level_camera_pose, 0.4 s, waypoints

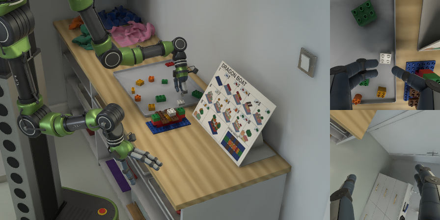R -72 1133 1282, 68 66 -31, 60 -75 -27, 126, tips 0 -75 146, 12 74 147, -12 74 147. L 79 1277 2029, 0 100 0, 26 0 -97, 26, tips 0 22 129, 12 -21 131, -12 -21 131. Base. Camera 2106, 0 56 83, 100 0 0
R482783571568566469560425473126t500500500i500500500m500500500 L520819757500600500526500403026t500500500i500500500m500500500 B500500500

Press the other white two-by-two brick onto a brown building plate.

L520830757500600500527500404026
